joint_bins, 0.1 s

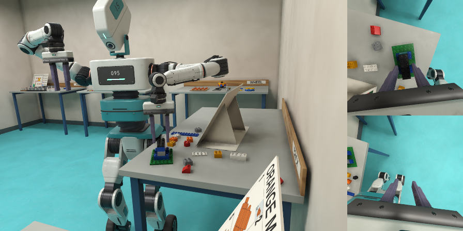R joints 146 47 -110 117 -47 95 -115, 319 -191 313, 0 0 -100, 0 -100 0, 48. L joints 104 69 -108 128 -89 83 71, 353 281 82, 0 0 -100, 22 -98 0, 48. Torso joints 327. Base. Camera 1298 553 411, -95 -21 -22, -21 98 -5

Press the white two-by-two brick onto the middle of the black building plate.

128 128 128 128 128 128 128 95 132 125 132 128 134 133 131 95 128 128 128 128
